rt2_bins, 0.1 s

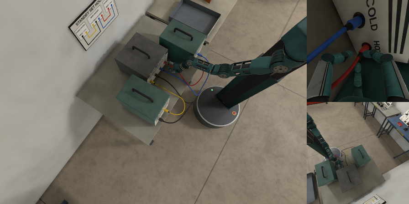R 376 -563 861, 13 -80 -59, -62 -53 58, 33, tips 0 -25 152, 21 12 152, -22 13 152. Base. Camera 909 -59 2102, -16 -24 -96, -79 61 -3

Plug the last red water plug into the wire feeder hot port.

0 129 130 139 128 128 128 198 128 128 128 128 128 128 128 128 128 128 128 128
